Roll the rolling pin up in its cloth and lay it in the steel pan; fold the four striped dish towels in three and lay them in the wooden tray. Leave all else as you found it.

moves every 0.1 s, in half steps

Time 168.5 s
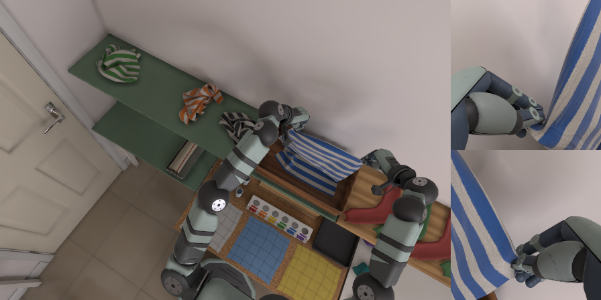C565 R629689330491597523497477597000t514544603i520548607m503535603r489538602e607677236 L577687359524597504415523452000t516462605i518455606m503462605r490462602e506675293

R483524473481494497500 L486524472493506517500e512500495
R485524474482494499500 L486526472493506517500e509500496
R482526474482494499500 L486526472491506516500
R484524475483494498500 L487522473492506514500
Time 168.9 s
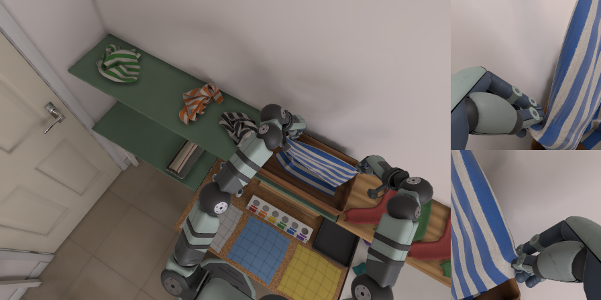C565 R625695324492599508492492599000t514544603i520549607m503534602r489538602e605676236 L573693353511599497411508455000t516461604i518455606m503462605r490462602e507674292

R489514483 L492514482495504509500
hold
R498500495498500499500 L497502494499500502500
L497500496
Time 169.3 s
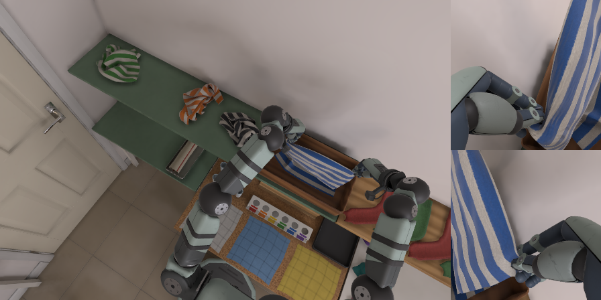C565 R624697322493600503490497599000t514544603i520549607m503535602r489538602e605675235 L572695351506600495410503457000t516461604i518455606m503462605r490462602e507674291

R497500496500500500500
hold
hold
hold
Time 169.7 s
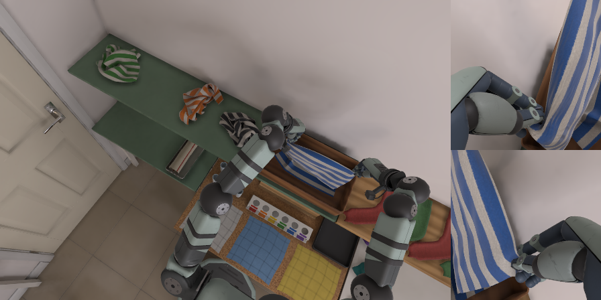C565 R624697322493600503490497599000t514544603i520549607m503535602r489538602e605675235 L572695351506600495410503457000t516461604i518455606m503462605r490462602e507674291

hold
R497500494 L497500494
R495502493 L497500494
hold
